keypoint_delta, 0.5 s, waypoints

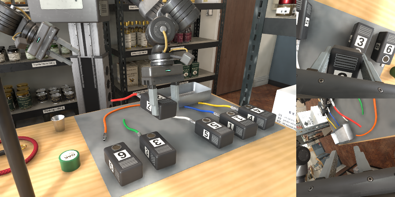R -258 146 721, 80 58 16, -57 82 -10, 36. L 45 261 544, 7 97 -25, -84 -8 -54, 60. Camera 384, -1 39 92, 100 2 0

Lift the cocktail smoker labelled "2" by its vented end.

R531522506 L396468562453487514450505468
